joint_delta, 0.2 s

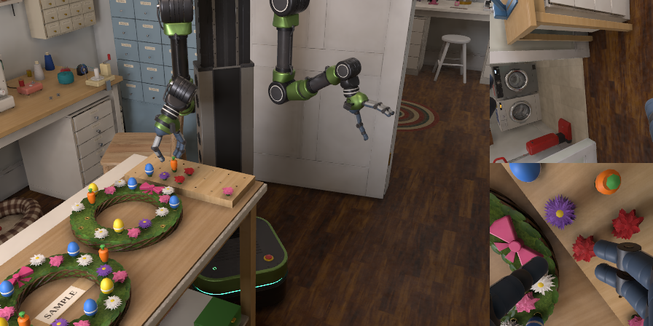R joints 8 -8 131 -35 -99 -131, 396 -328 1005, 1 0 -100, -34 94 0, 40, tips 0 -29 146, 12 28 146, -12 28 147. L joints 30 -8 132 0 -108 0, 458 438 1048, 71 41 -56, -49 -28 -83, 126, tips 0 75 145, 12 -74 147, -12 -74 147. Torso joints 706. Base. Camera 1951 -511 1795, -85 25 -47, 28 96 0

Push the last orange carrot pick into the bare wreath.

R484412570495504521499t500500500i500499500m500500500 B500500500
